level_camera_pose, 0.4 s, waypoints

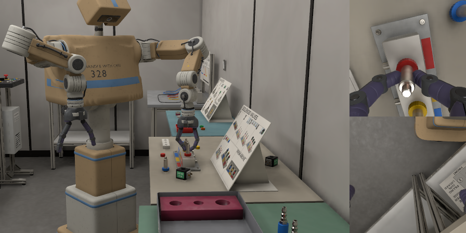R -363 409 1556, 0 100 -1, 71 0 70, 126, tips 0 -74 146, 0 74 147. L 62 490 1836, 0 100 0, -99 1 11, 10, tips 0 13 145, 0 -14 146. Base. Camera 1426, 0 19 98, 100 -1 0
R409602639500600499571500570126t500500500i500500500 L516622709500600500401501511010t500500500i500500500 B500500500

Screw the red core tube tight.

L515622709500600499408500460020t500507500i500494500
